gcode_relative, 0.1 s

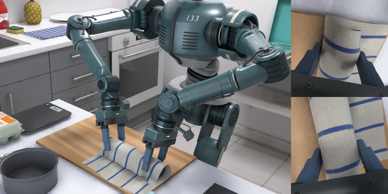R 488 35 45, 25 38 -89, 96 0 27, 59. L 489 201 46, 28 -5 -96, 96 0 28, 59. Base. Camera 1241 810 692, -70 -60 -40, -66 75 3

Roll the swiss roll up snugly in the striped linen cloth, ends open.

T1 G91 G1 X-6.0 Y-0.6 Z2.9 A0.0 B0.0 C0.0 S58.2
T2 G91 G1 X-6.3 Y-0.3 Z2.7 A0.0 B0.0 C0.0 S57.3
